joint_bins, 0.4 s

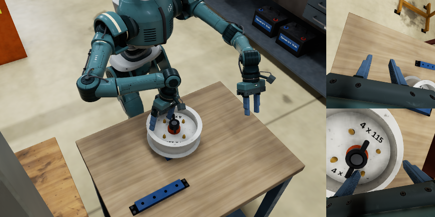R joints 86 51 -85 111 -102 106 49, 438 -270 148, 4 -29 -96, 15 -95 29, 106. L joints 76 8 -56 61 -127 77 35, 670 7 204, 48 -29 -83, -21 -95 22, 42. Torso joints 371. Base. Camera 1050 -805 1137, -50 44 -75, 66 75 0

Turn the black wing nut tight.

137 96 118 77 128 120 110 245 129 128 128 128 128 129 128 96 125 128 128 128
